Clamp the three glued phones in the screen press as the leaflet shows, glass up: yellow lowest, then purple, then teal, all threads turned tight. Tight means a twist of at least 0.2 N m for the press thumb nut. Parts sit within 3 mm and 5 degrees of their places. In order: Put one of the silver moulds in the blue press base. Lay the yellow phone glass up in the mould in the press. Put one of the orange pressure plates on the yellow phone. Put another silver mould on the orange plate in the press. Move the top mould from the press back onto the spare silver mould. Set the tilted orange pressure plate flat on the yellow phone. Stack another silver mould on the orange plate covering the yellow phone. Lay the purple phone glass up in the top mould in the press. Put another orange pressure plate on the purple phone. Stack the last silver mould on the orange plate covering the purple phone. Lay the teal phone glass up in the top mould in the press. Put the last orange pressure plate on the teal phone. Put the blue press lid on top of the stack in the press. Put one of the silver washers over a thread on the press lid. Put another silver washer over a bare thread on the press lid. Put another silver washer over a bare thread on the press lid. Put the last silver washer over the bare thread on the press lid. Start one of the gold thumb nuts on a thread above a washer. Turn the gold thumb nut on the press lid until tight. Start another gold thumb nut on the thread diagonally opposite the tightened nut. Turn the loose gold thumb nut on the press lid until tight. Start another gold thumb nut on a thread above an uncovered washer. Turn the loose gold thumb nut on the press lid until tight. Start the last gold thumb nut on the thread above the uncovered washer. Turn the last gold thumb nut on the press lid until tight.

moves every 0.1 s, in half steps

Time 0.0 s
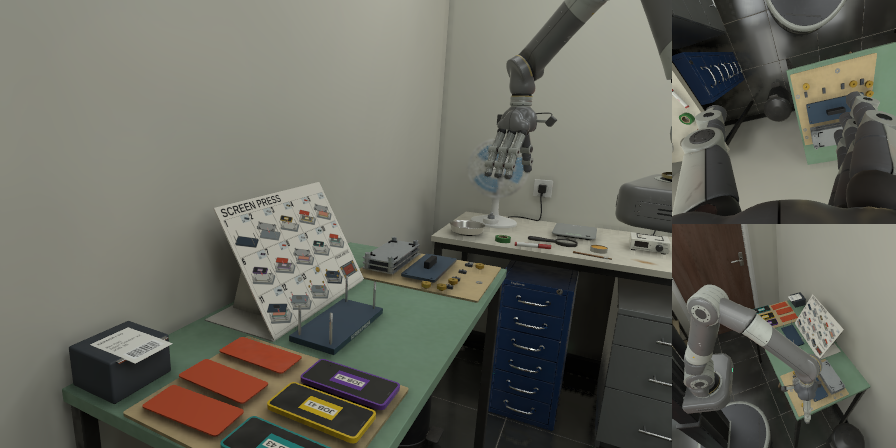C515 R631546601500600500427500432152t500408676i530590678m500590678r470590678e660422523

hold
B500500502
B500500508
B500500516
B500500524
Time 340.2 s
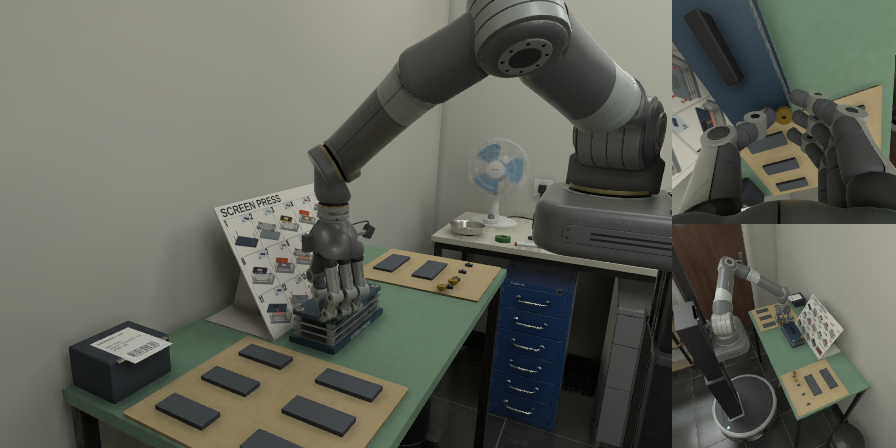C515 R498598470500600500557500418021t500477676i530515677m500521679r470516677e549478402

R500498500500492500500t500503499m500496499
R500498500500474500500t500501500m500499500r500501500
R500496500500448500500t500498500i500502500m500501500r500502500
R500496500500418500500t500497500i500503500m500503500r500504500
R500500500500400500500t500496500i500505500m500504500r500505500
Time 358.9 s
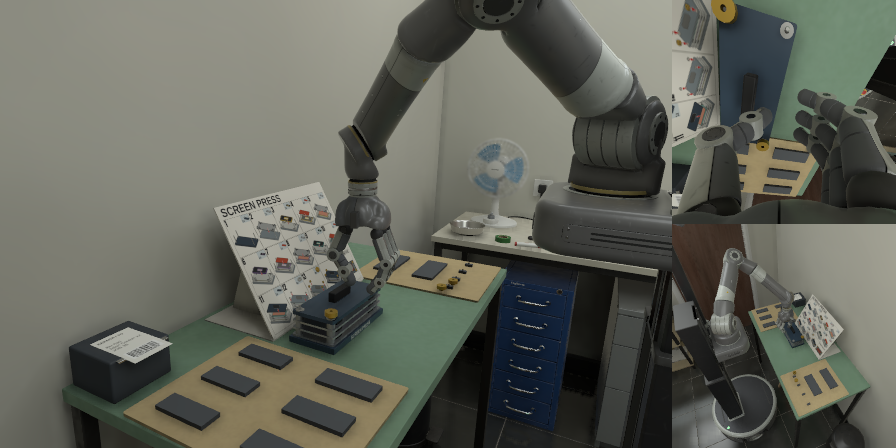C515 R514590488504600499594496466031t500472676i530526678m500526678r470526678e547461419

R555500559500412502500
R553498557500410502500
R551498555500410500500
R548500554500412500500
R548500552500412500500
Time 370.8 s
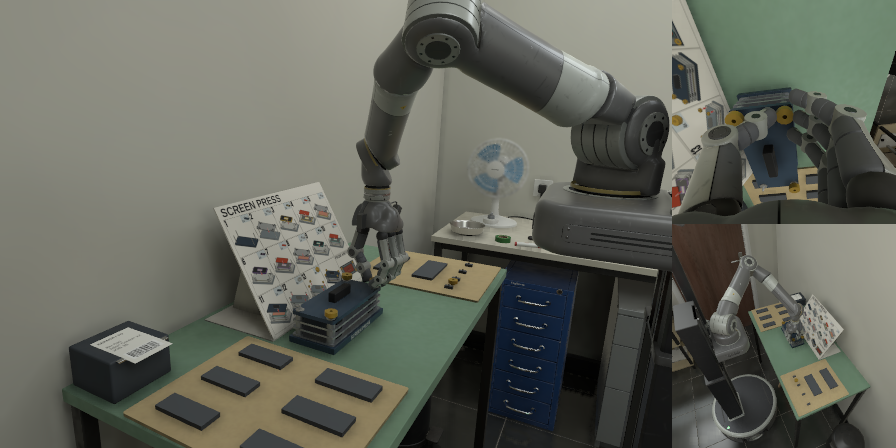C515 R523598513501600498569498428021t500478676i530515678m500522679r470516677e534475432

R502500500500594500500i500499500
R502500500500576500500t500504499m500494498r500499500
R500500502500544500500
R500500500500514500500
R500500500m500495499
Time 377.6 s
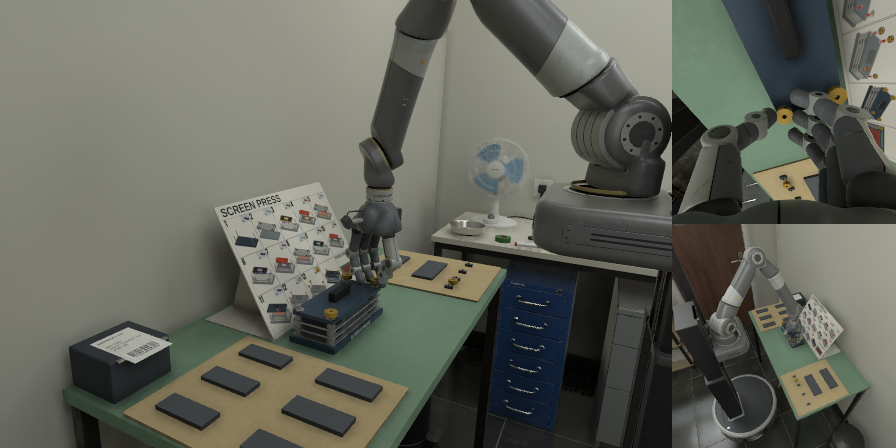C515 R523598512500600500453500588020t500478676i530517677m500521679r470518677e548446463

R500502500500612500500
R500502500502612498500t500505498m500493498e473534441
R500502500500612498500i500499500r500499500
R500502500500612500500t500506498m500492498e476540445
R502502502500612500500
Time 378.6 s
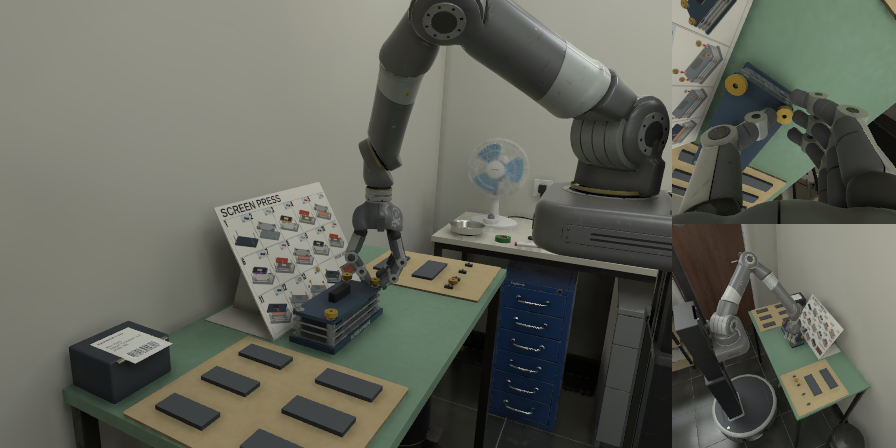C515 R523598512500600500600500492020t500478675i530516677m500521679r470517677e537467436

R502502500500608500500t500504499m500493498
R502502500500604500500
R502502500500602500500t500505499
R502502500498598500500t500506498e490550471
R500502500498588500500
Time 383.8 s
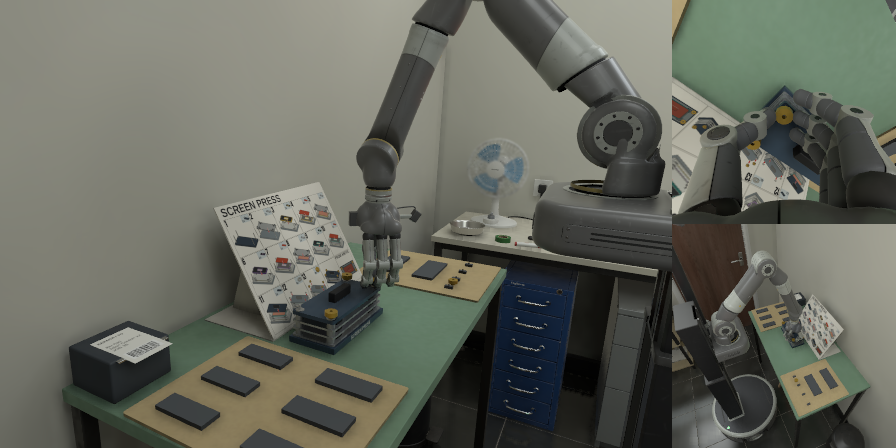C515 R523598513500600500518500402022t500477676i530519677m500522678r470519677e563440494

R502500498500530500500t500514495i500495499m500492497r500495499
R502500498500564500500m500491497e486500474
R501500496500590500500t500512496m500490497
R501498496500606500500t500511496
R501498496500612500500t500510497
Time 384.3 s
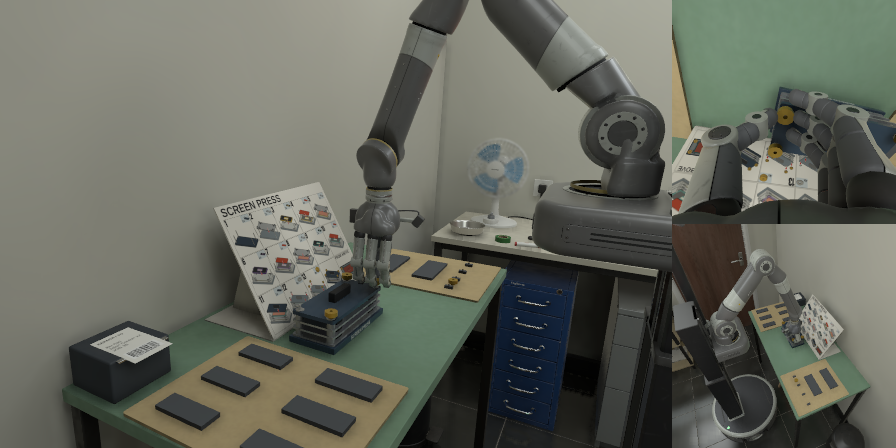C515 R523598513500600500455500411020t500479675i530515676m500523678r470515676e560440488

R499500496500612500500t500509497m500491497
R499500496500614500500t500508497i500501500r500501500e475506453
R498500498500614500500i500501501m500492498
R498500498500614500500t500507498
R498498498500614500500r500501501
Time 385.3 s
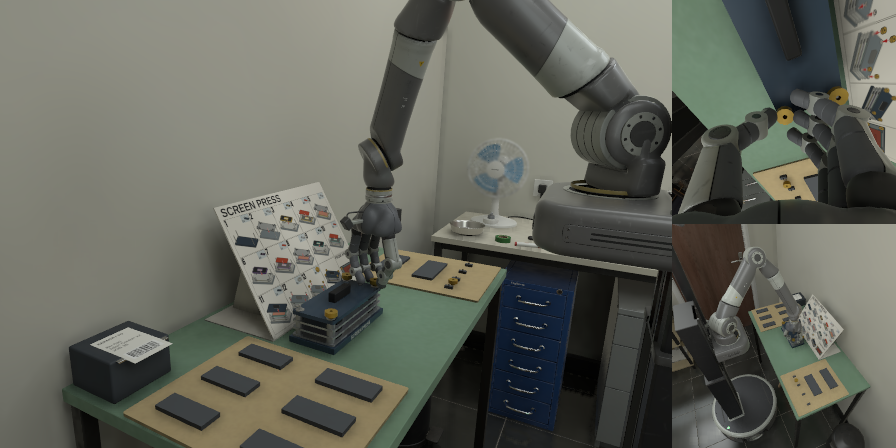C515 R523598512500600500453500588021t500479676i530516677m500523678r470516677e547447462

R500500502500610500500
R500500502502612500500t500506498
R500500502502612500500e476536445
R500500502500612500500
R502500502500612500500
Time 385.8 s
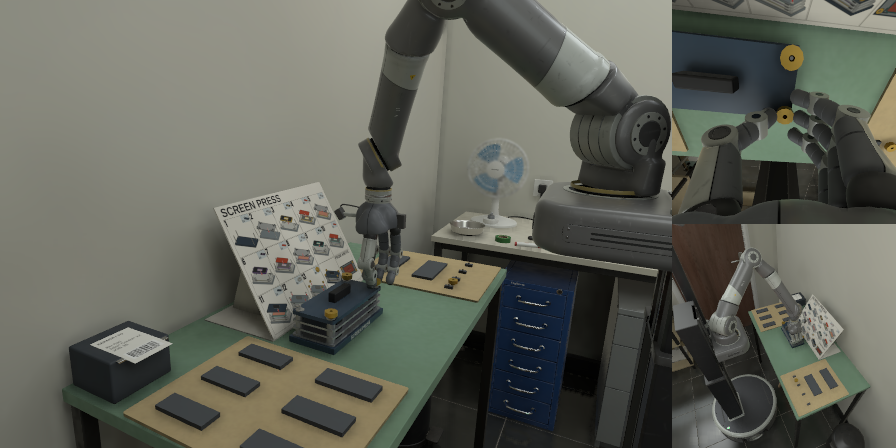C515 R523598512500600500556500583021t500478676i530517677m500522678r470517677e541456448

R502500502500610500500
R502502502502608500500
R502502502502606500500e483548452
R504500499500606500500
R504500499500606500500
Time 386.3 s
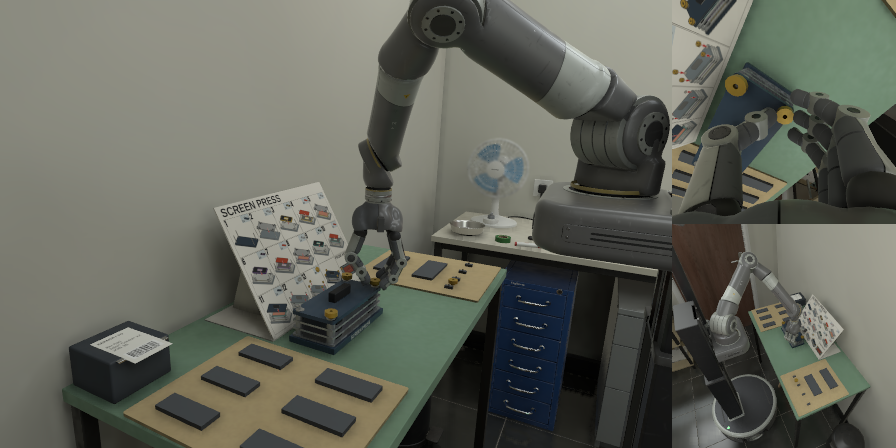C515 R523598512500600500600500492021t500478676i530517677m500522678r470517677e536467436

R504502499500606500500
R504502499500606500500
R504500499500604498500e491550465
R502500500498596500500
R502500498498586500500
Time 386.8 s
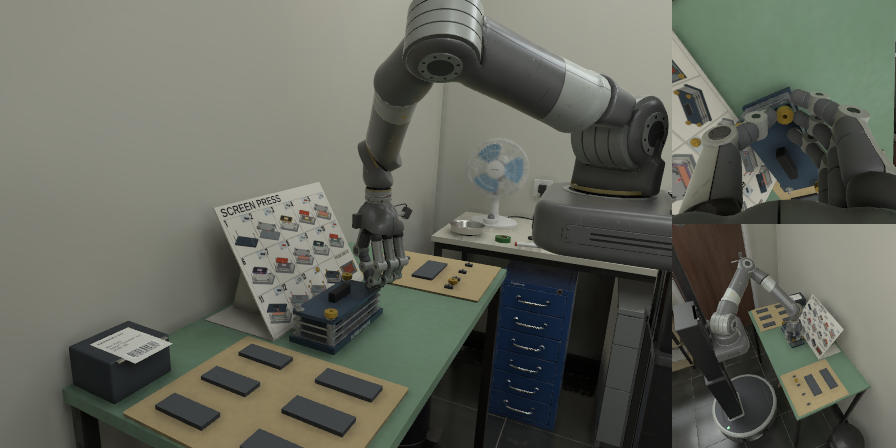C515 R523598513500600500547500412021t500478676i530517677m500522678r470517677e534480427

R502500498500566500500
R502502498500532500500
hold
hold
R502498498500480498500t500505499m500495499
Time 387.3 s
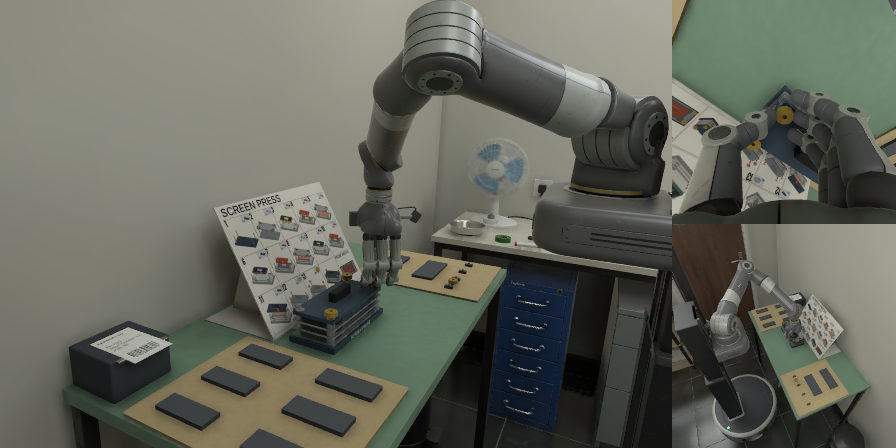C515 R523598513500600500518500402021t500478676i530517677m500522678r470517677e533484425

R502496498500456498500t500502499m500498499
R502498498500430500500t500499500i500501500m500501500r500501500
R502498498500408500500t500498500i500502500m500503500r500502500e507458523
R500500500500396500500t500497500i500504500m500504500r500504500
R500500498500392500500t500497500i500504500m500504500r500504500
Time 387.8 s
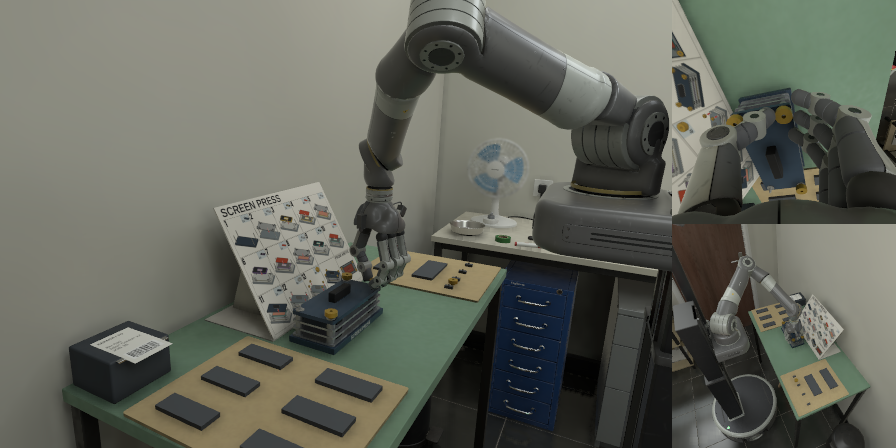C515 R523598512500600500577500437026t500475676i530518677m500524678r470519677e535475430

R500500500500392498500m500501500
R502500500500392498500i500503500r500503500e511458535
R500500500500392500500t500499500i500503501r500503501
R500498500500394500500i500503501
R500498502500394500500r500502501
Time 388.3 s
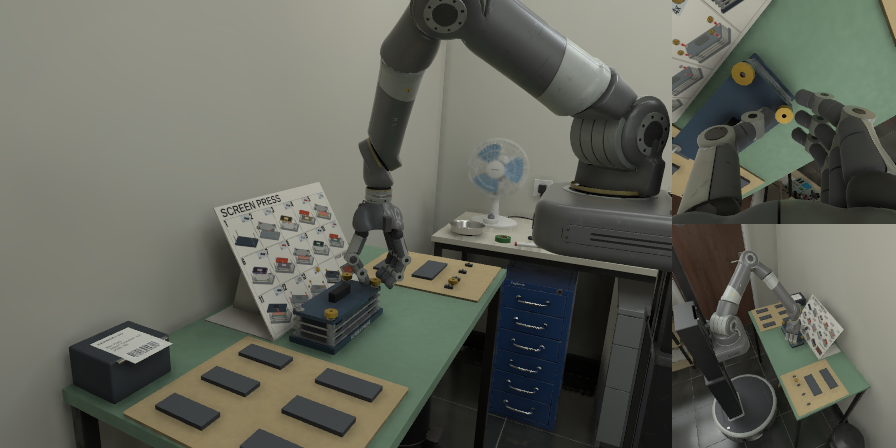C515 R523598512500600500593500536029t500473676i530523677m500525678r470524678e538462441

R500498502500394500500i500502501e516462542
R500500500500394500500
R500500498500394500500
R502498500500394500500
R502498502500394500500
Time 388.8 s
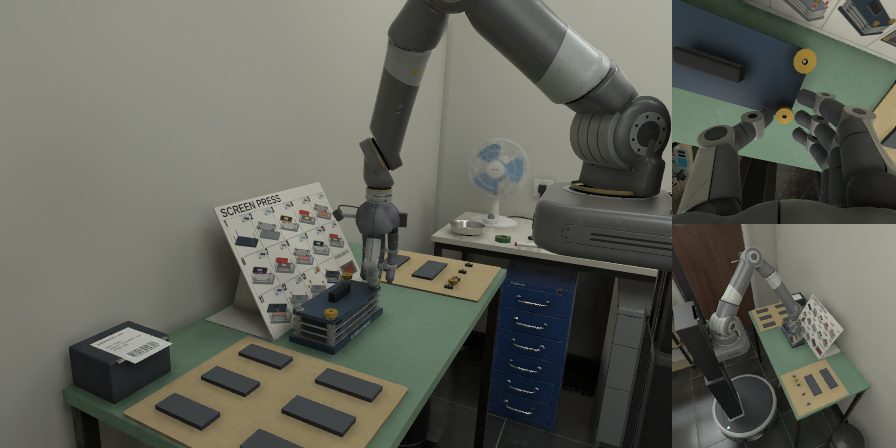C515 R523598512500600501517499599029t500473676i530525678m500525678r470524678e544451454

R500500500500394498500
R500500500500394498500e519480544
R500500500498394500500
R500500500498394500500
R500498502500394500500
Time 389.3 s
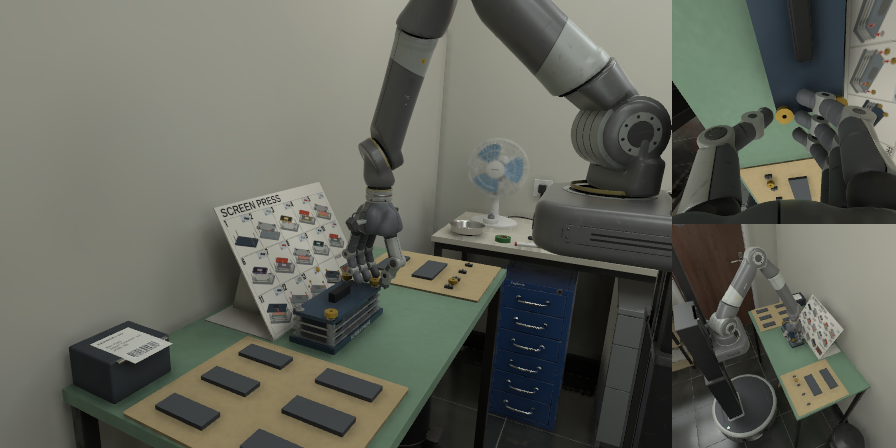C515 R523598512500600500423500564029t500473676i530525678m500525678r470525678e550444468

R500498500500394500500e520486538
R502500500500394500500
R500500500500394500500
R500500500500394498500
R500500500500394500500
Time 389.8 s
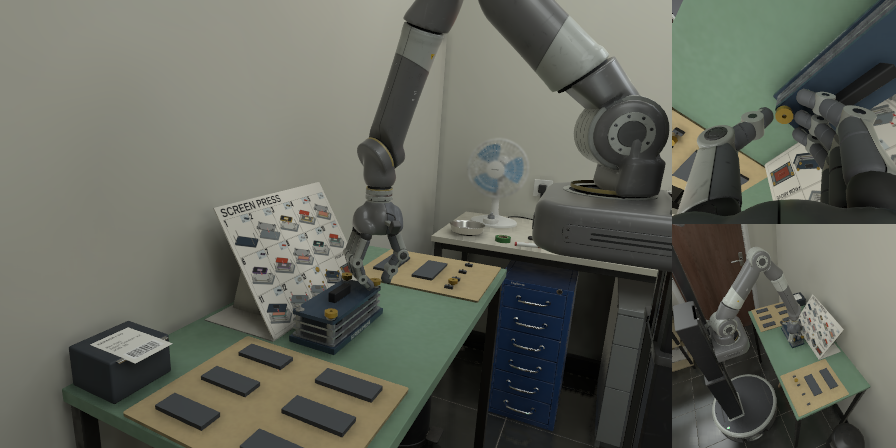C515 R523598512500600500406500466029t500473676i530525678m500525678r470525678e556441479

R500500500500394500500
R502500500500396500500
R500502500500396500500e515498534
R500502500500396500500
R500502500500406498500
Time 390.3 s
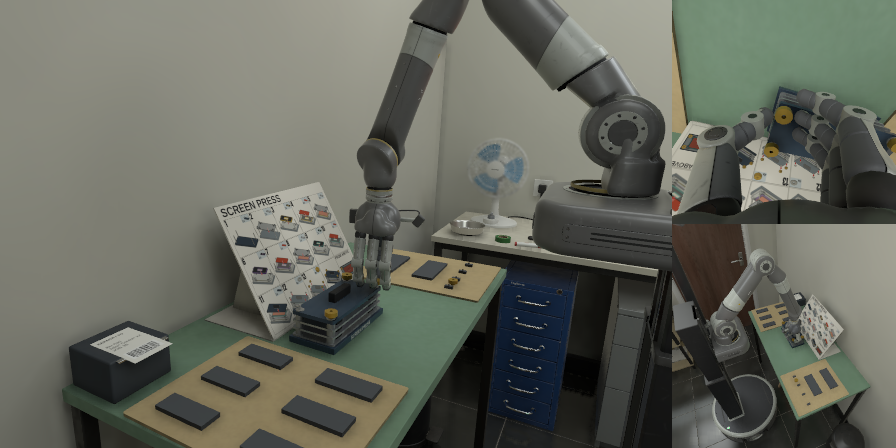C515 R523598512500600501481500402029t500473676i530525678m500525678r470525678e561440490

R500500502500422498500
R500500500498454500500
hold
R500500500500500500500
R500500500
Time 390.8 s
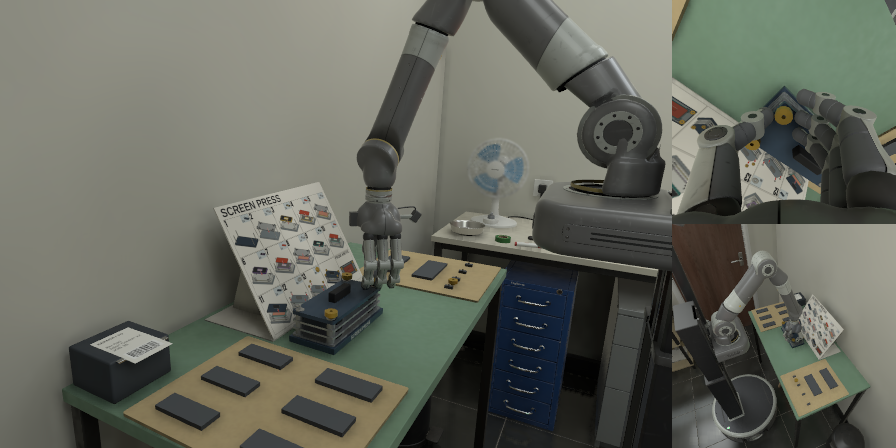C515 R523598512500600500519500402029t500473676i530525678m500525678r470525678e563440494

hold
hold
Rt500506500i500495500m500495500r500495500
hold
Ri500495500m500495500r500495500
Rt500503498i500499499m500500499r500500499
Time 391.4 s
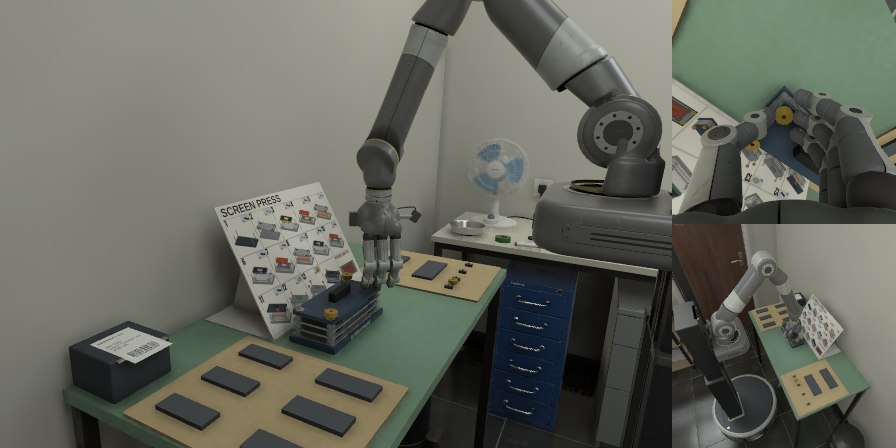C515 R523598513500600500518500402023t500476677i530520678m500522678r470520678e563440494

Rt500507497i500498499m500497499r500498499
Rt500510496i500497498m500495498r500497498
R500500498500514500500t500510496
R500500498500546500500t500511496i500497499m500494498r500497499e489500477
R500500498500578500500t500511496i500497500m500492498r500497500
R499498496500600500500
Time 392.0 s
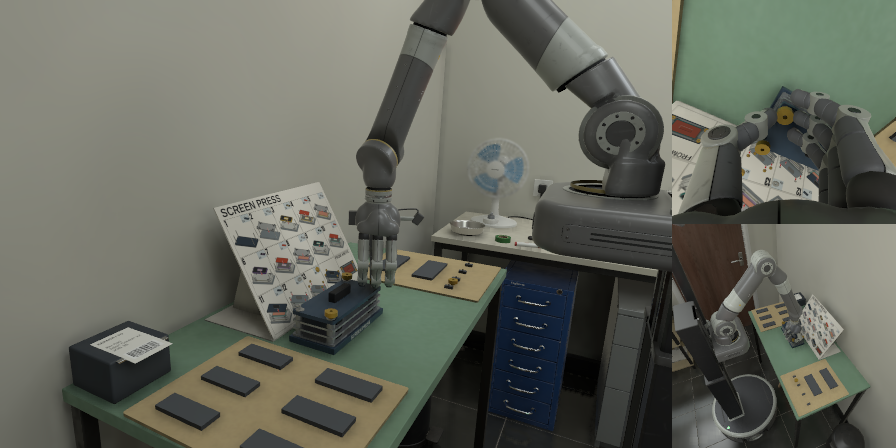C515 R523598513500600500494500400021t500479675i530517676m500523678r470517676e561440490

R499498496500610500500r500498500
R500500498500614500500
R500500498500614500500t500509497
R498498498500614500500t500508498i500501500r500501500e475506451
R498498498500614500500t500507498m500493498
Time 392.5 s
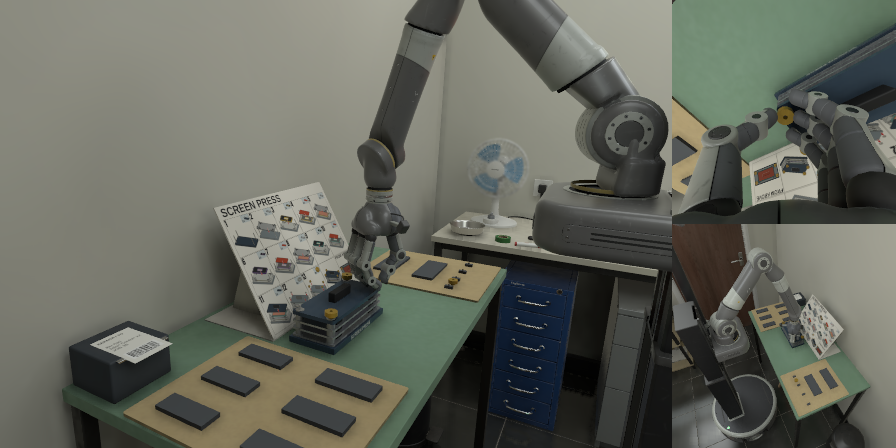C515 R524598513500600499406500467021t500479675i530515676m500523678r470515676e555441480

R498500498502612500500
R498500500502612500500t500507498i500501500r500501500
R498500500500612500500t500506498m500494498
R498500500500612500500
R498500500500612500500e476522445
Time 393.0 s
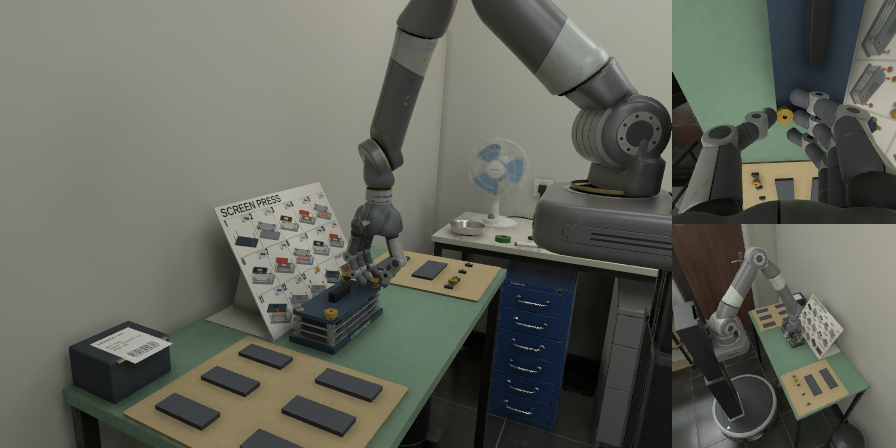C515 R524598512500600500420500560021t500478676i530516677m500522678r470516676e549445467

R500500502502610500500
R500500502502610500500
R500500502500612500500
R500500502500612500500
R500500502500612500500e476536445
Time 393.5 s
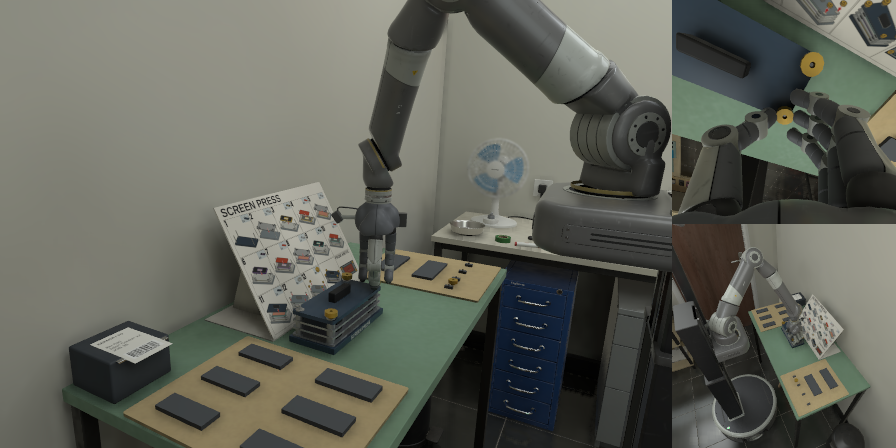C515 R523598512500600500527500596021t500478676i530516677m500522678r470516676e543453453

R502500502502612500500
R502500502502610500500
R502500502500608500500
R502500502500608500500
R502500500500606500500
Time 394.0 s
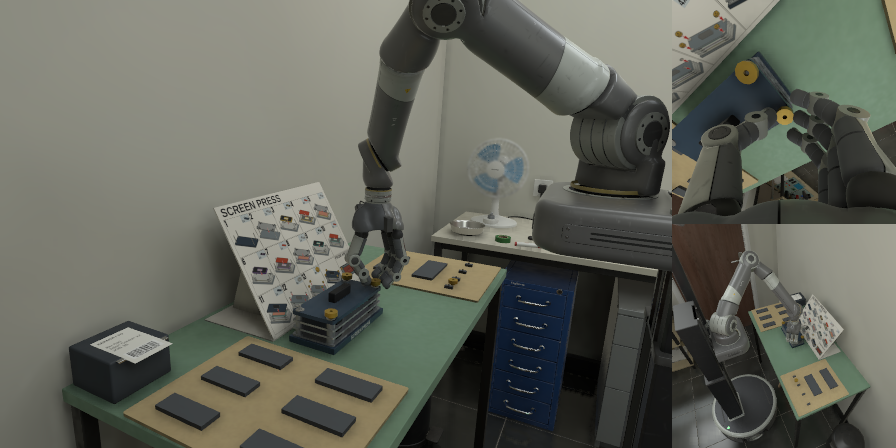C515 R523598513500600500597500523021t500478676i530516677m500522678r470516676e537464439

R504500499500606500500e486548458
R504500499500606500500m500493498
R502500500500606500500
R502500500500604500500
R502500498500602500500
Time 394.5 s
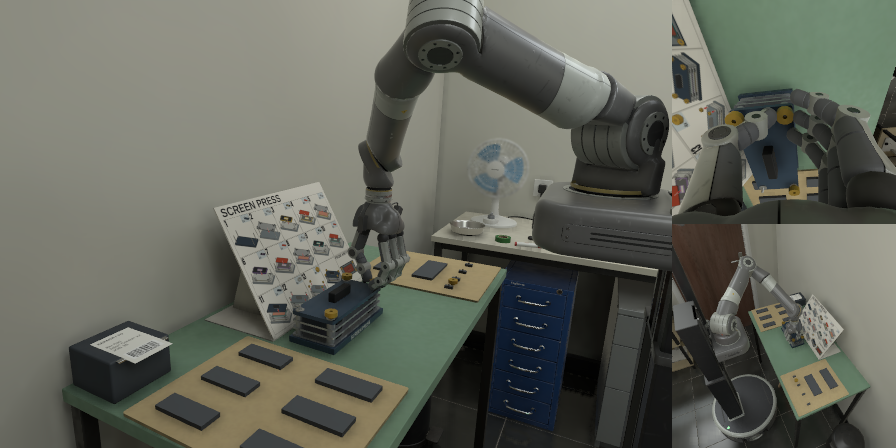C515 R523598513500600500570500429021t500478676i530516677m500522678r470516676e534477429

R502500498500594500500
R502500498500578500500e495542481
R502498498498548500500
hold
Rm500494498
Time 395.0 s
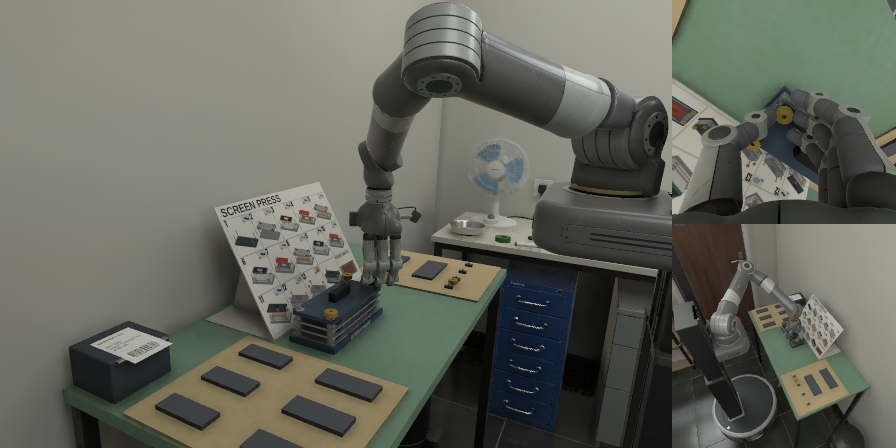C515 R523598513500600500518500402021t500478676i530516677m500522678r470516676e533485425

R500500498
hold
hold
R500496498500480500500t500506498m500495498
R500496498500458500500t500502499m500498499
R502496498500432500500t500499500i500501500m500501500r500501500
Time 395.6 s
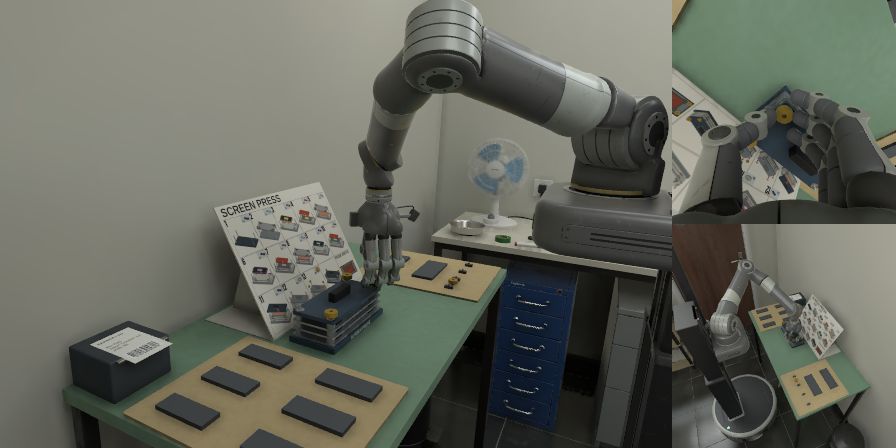C515 R523598513500600500528500404021t500478676i530516677m500522678r470516676e533483426

R502498500500408500500t500498500i500502500m500503500r500502500
R500500500500396498500t500496500i500504500m500504500r500504500
R498500498500392498500i500504500m500504500r500504500
R500500500500392500500t500497500m500501500
R500498500500394500500i500503501r500504501e513454532
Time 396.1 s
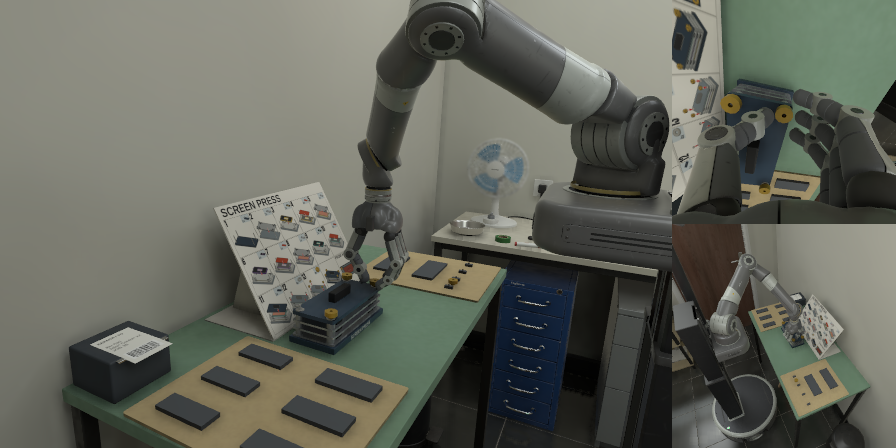C515 R523598512500600500597500474029t500474676i530520677m500526678r470520676e536469434

R502498502500394500500i500503501r500504501
R500500500500394500500i500503501
R500500500500394500500i500503501r500502501e514462538
R500498500500394500500r500502501
R500500500500394500500
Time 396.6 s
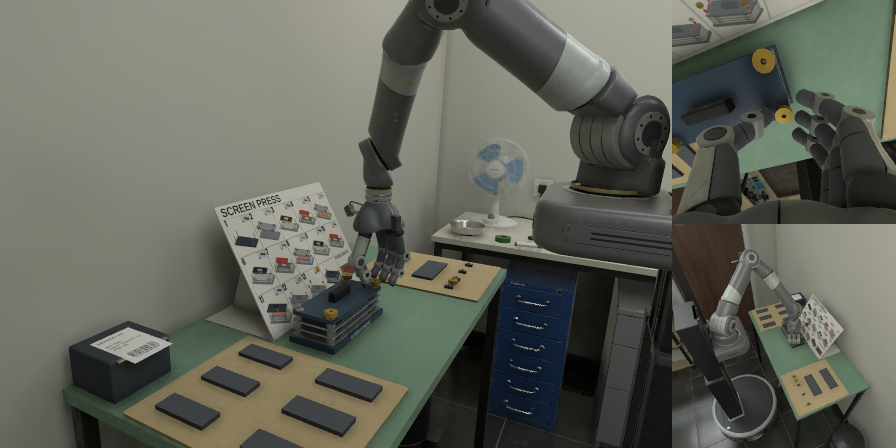C515 R523598512500600500571500570029t500472676i530524678m500525678r470524678e540458445

R500500500500394500500
R502500500502394500500
R502498500502394500500
R502500500502394500500e522472543
R500500500502394500500
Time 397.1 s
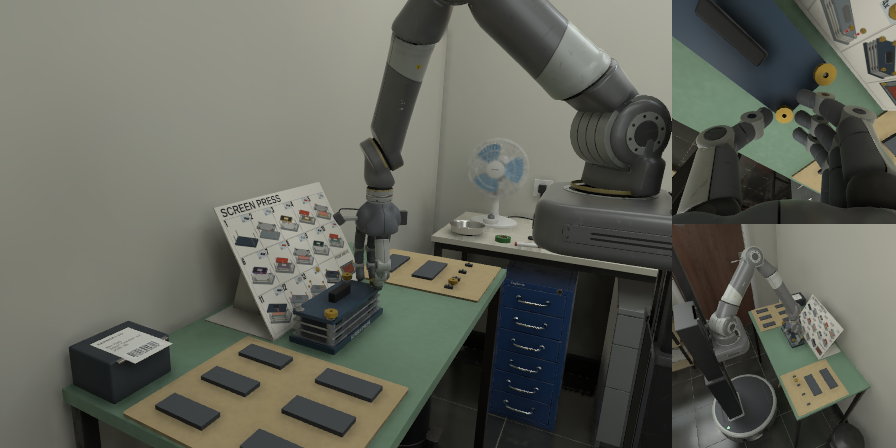C515 R524598512499600502476498597029t500472676i530525678m500525678r470525678e546448458

R500502500502394500500
R502502500502396502500
R504502499500406502500
R502502500500422502500
R500500500500456502500
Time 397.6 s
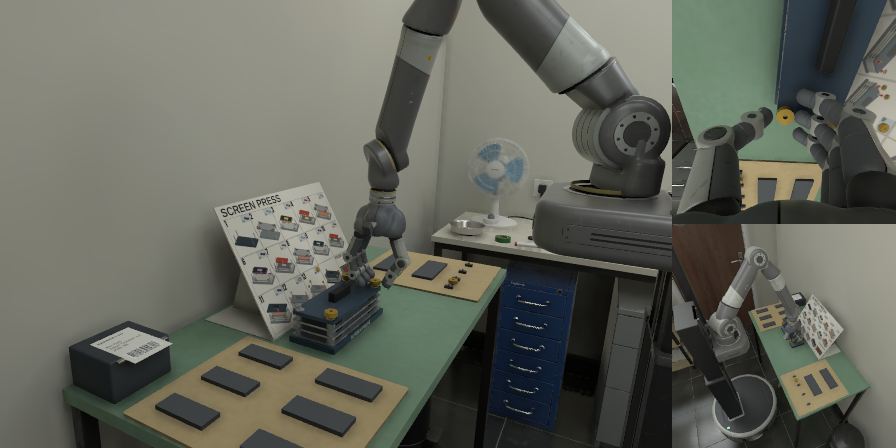C515 R524599512496600502408496538029t500472676i530525678m500525678r470525678e553442473

R500500500500486500500
hold
hold
R502500502
hold
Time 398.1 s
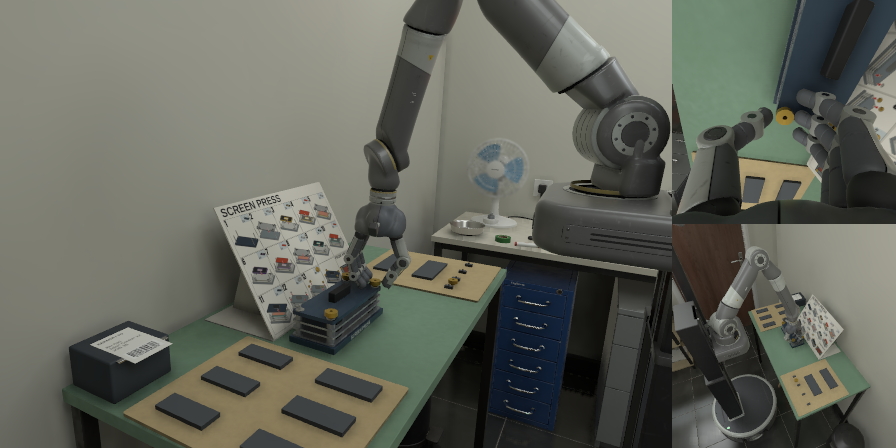C515 R524599512496600502406496533029t500472676i530525678m500525678r470525678e554442474

hold
hold
Rt500508500i500492500m500493500r500492500
Rt500512500i500488500m500489500r500488500
Rt500506500i500497500m500496500r500496500
Rt500503498i500501499m500499499r500501499
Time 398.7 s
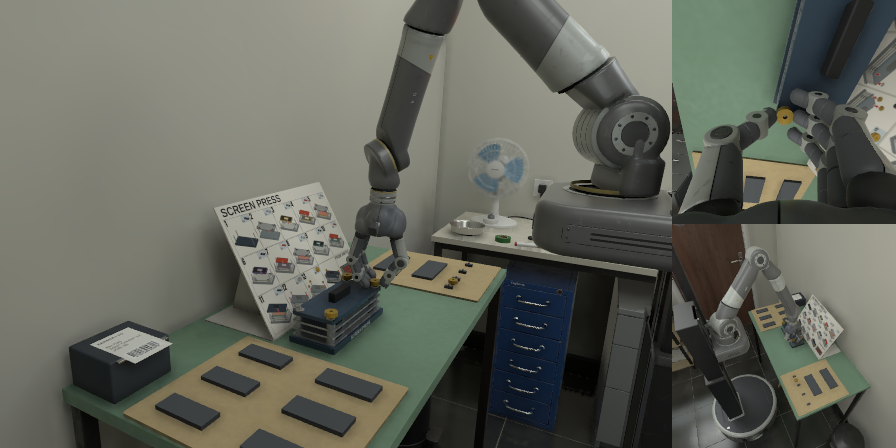C515 R524598512496600502406496533021t500479677i530517678m500523679r470517678e554442474

Rt500510494i500499498m500494497r500499498
Rt500518490i500493496m500489495r500494496
R500500500500512500500r500493497
R498498500500534500500t500518492i500492497m500484495r500492497
R496498501500556500500t500517493i500495499r500495499e485508464
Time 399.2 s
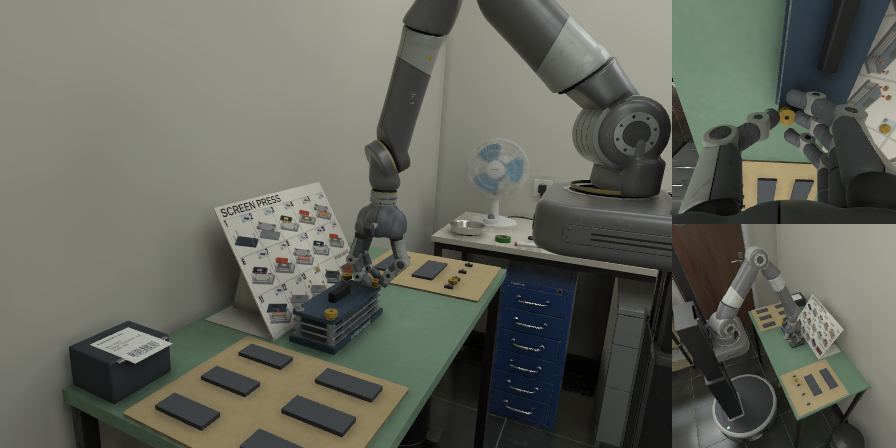C515 R524599512497600502413496549018t500482674i530510674m500524678r470511674e553442473

R496498501500570502500
R496498501500578502500
R496498503500582500500m500482494r500499500e475522441
R496498503500582498500i500499500
R496498503502582500500t500517493
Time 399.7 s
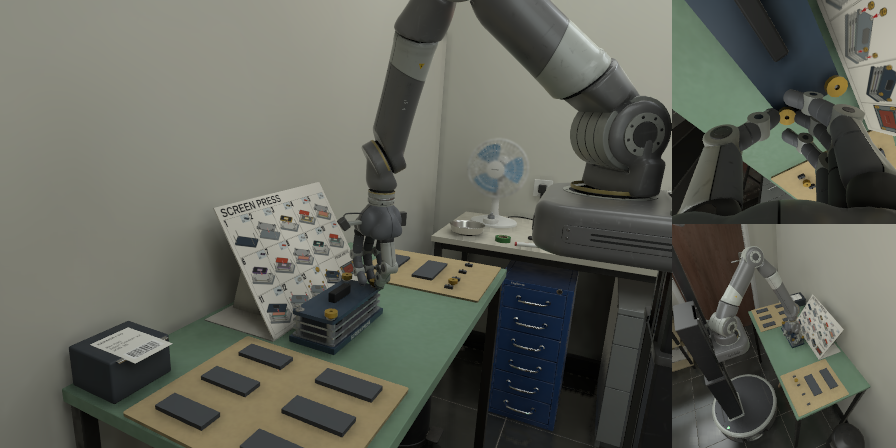C515 R524599511499600504463496593018t500483674i530508674m500524678r470508674e547447459

R497498505502582500500r500499500
R499498504500582500500m500481494
R499498504500582500500
R499498504500582500500i500499500
R499498506502582500500
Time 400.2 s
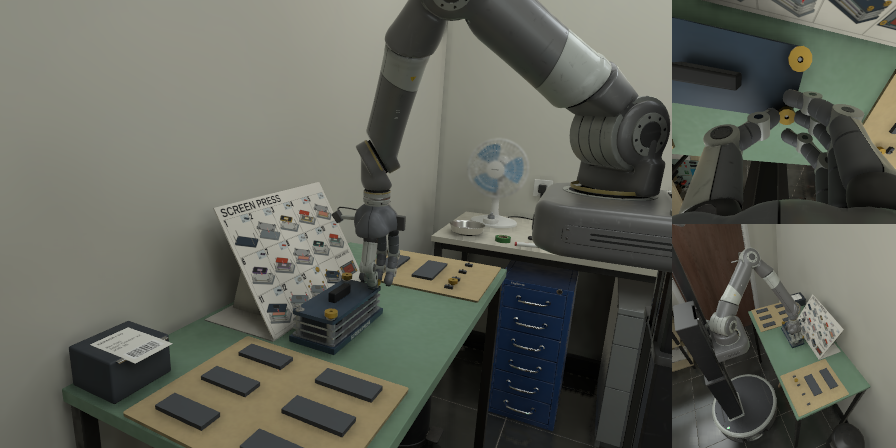C515 R523599512502600504546496589018t500482675i530507674m500524678r470507674e542455447

R501498506502582500500r500499500
R501498506500582500500e481540464
R503498506500582500500
R503498504500582500500
R503498504500582500500
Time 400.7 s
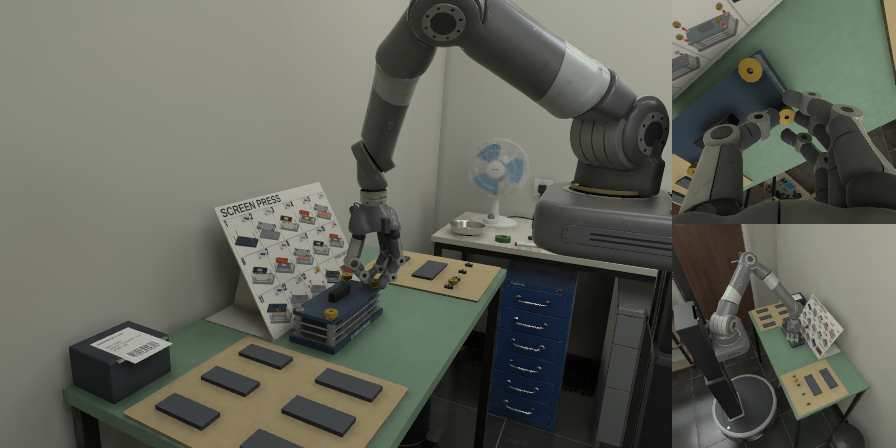C515 R522599512504600502592495538018t500482675i530507674m500523678r470507674e537466437

R505498503500582500500
R505498503500582500500
R505498503500582500500
R505500503500584500500
R507500503500584500500e489540479
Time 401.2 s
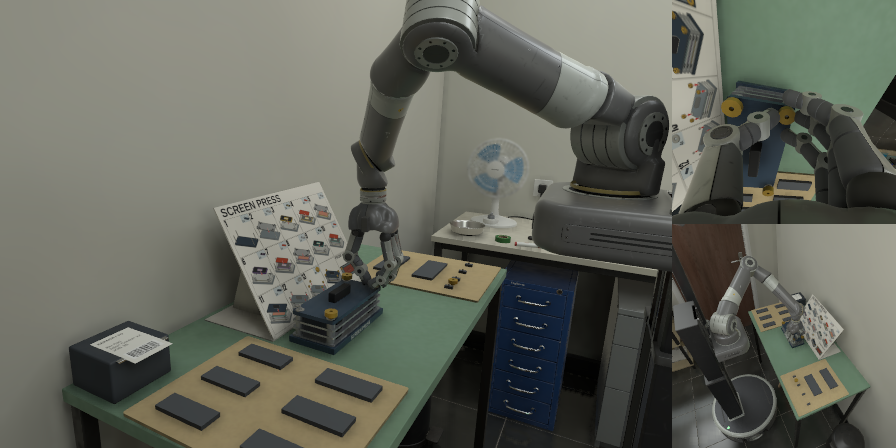C515 R522599513504600498589496455019t500482675i530507674m500524679r470507674e534475433

R506500501500582500500t500518493m500480493
R506500499500584500500
R508500501500584500500
R510500503500578498500m500480493
R512500502500570498500
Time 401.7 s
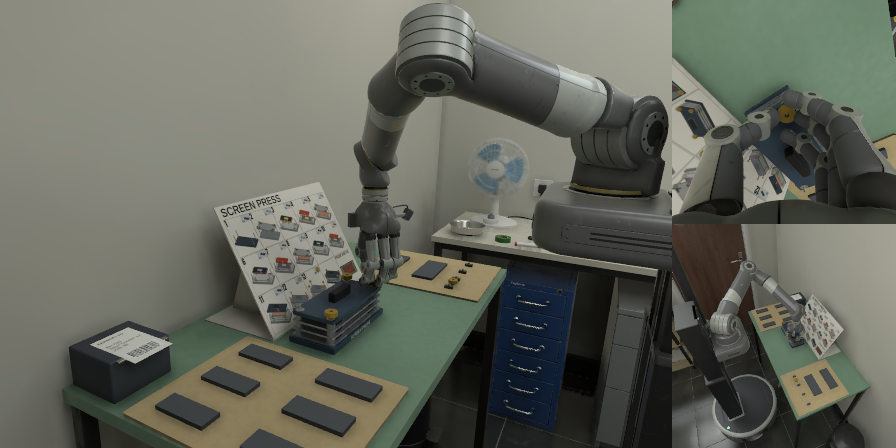C515 R522598513501600496535496406018t500483675i530507674m500524679r470507674e532484428

R508500499500550500500
R506502497498524500500m500479492
R504502497498508498500
hold
R503502495
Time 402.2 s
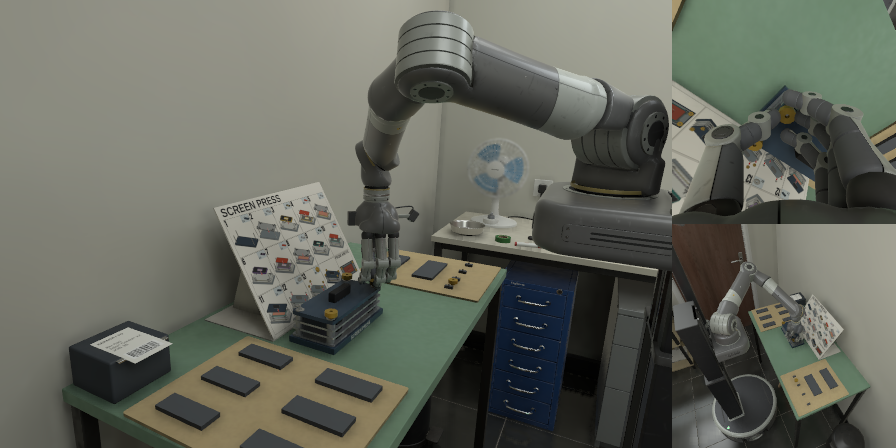C515 R523598514501600496519496402018t500483675i530507674m500525679r470507674e531487428

R503502495500502500500
hold
hold
R500500500500500500500
hold
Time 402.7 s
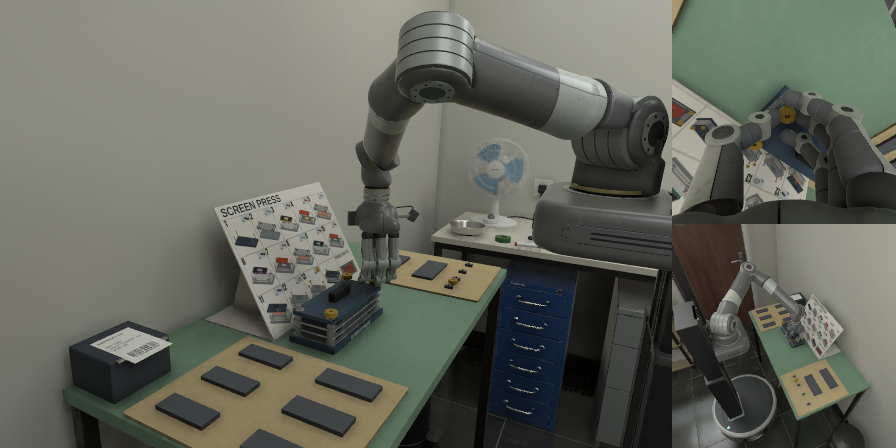C515 R523598514501600496520496402018t500484675i530507674m500525679r470507674e531487427

Rt500515493m500477491
hold
R500500500500500500500
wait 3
Rt500511496m500482494
R502500498498504500500t500504499m500494498
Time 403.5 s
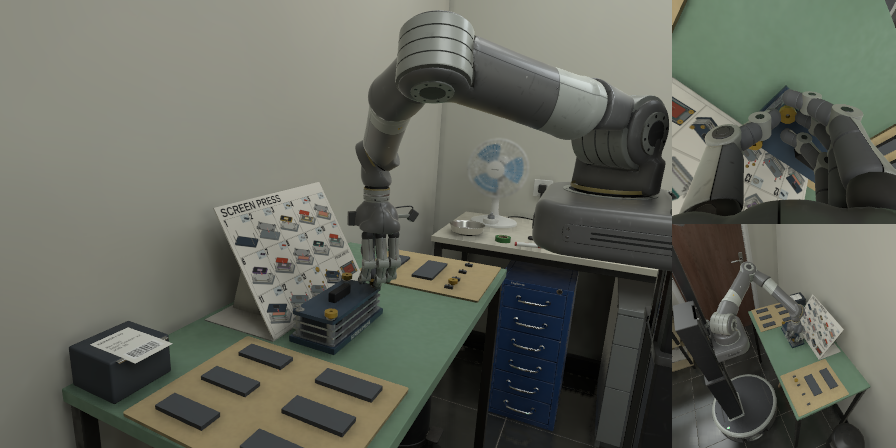C515 R523598514501600497521496402019t500484675i530507674m500525679r470507674e531487427

R503502495498506500500t500499500i500501500m500501500r500501500
R503502495t500498500i500502500m500502500r500502500
Rt500498499i500504500m500503500r500504500
Rt500497499i500505500m500504499r500505500
Rt500492500i500513503r500513503
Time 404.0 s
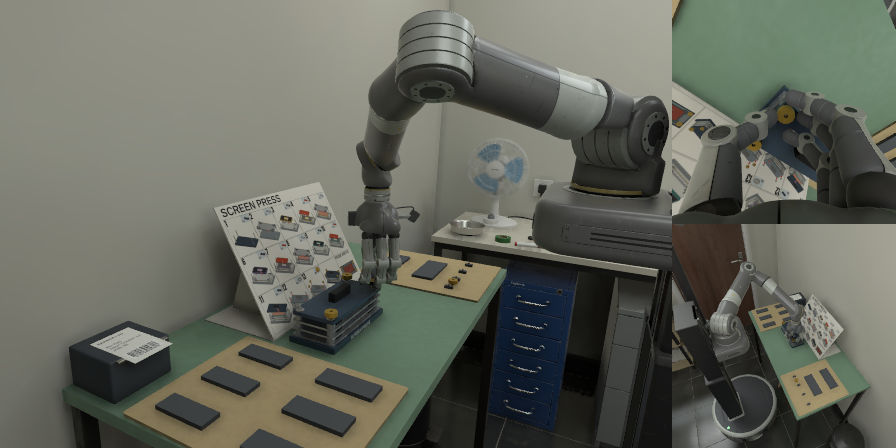C515 R523598513500600496519496402027t500479675i530511674m500529679r470511674e531487427

Rt500491500i500513503m500500499r500514503
Rt500492501i500512503m500497500r500512503
Rt500497501i500507502r500507502
Rm500497500
Rt500501500i500502501r500502501
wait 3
R502498500
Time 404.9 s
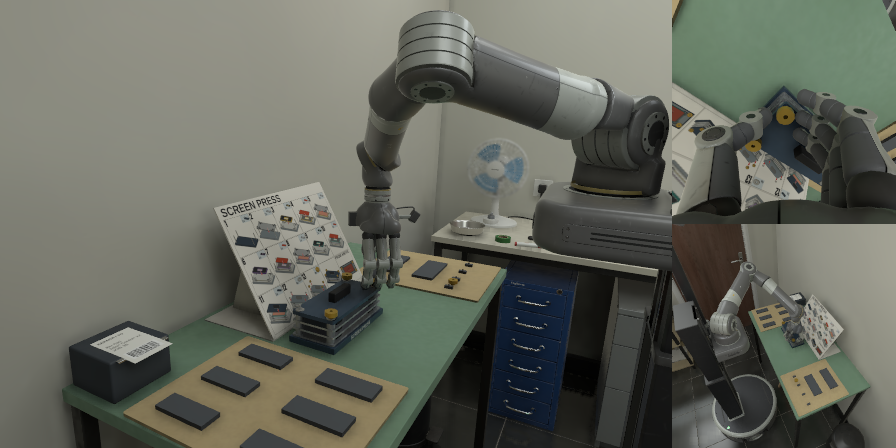C515 R523598513501600496518496402032t500471676i530525678m500526678r470525678e531487427

R502494500
R507478505
R516464512
R537464531500490500500
R560472548500476500500
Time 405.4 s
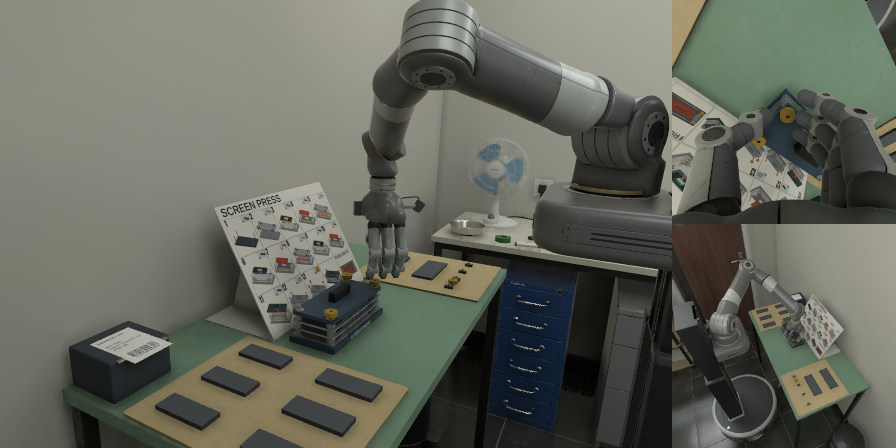C515 R528592516501600496522496402032t500471676i530525678m500526678r470526678e532481430

R573484558500468500500
R578494561502462500500
R578500561502456500500
R578500561502452500500
R578500563504450499500
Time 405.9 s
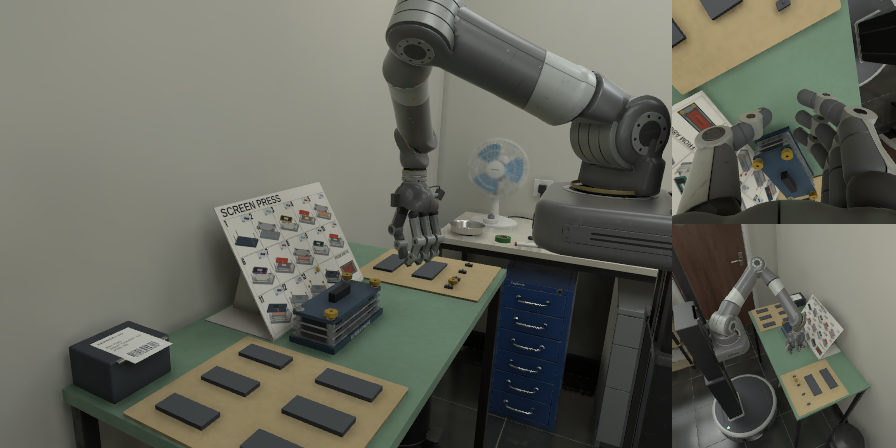C515 R549590533501600497557497418032t500471676i530525678m500526678r470526678e532471451

R578500561504450501500
R578502561502452502500
R578506561502454500500
R578516561502458500500e518496596
R573526556502464502500e518506596
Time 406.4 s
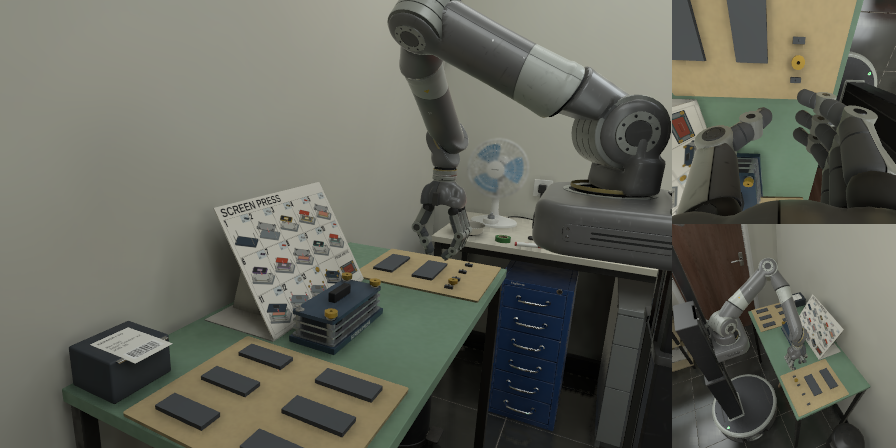C515 R571592551501600499588499452032t500471676i530525678m500526678r470526678e536465478

R564542549502476502500
R550554539500486500500
R529552522
R509542509
R502522500
